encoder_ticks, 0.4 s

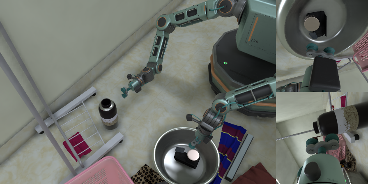R joints 27 62 110 80 -48 14 161, 613 -528 174, 99 -16 -1, -1 0 -100, 40. L joints 96 -12 45 61 38 -8 74, 640 -68 147, 32 -16 -94, 93 -15 34, 40. Torso joints 17. Camera 1215 97 1231, -48 -41 -77, -60 80 -5
2351,2753,3296,2962,1504,2208,3882,40,3136,1908,2563,2742,2481,1952,2890,40,17

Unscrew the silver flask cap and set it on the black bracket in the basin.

2356,2764,3295,2979,1507,2215,3879,40,3181,1920,2583,2775,2501,1936,2899,40,17
